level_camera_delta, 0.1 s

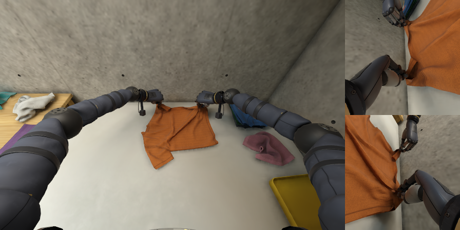R 167 566 570, 0 92 40, -91 -17 38, 0, tips 15 37 125, 21 52 126, 6 51 125, -13 47 122, -27 49 109. L -88 582 609, 3 89 45, -94 17 -28, 0, tips 11 -49 122, 22 -49 125, 5 -53 128, -13 -47 121, -28 -49 109. Base. Head 0 49. Camera 648, 0 75 66, 100 0 0

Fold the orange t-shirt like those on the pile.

R494505513503499498500t505539479i497477489m499489494r500500500l500501500 L494503503502499501500t509471482i496521490m500516492r500500500l500500500 B500500500
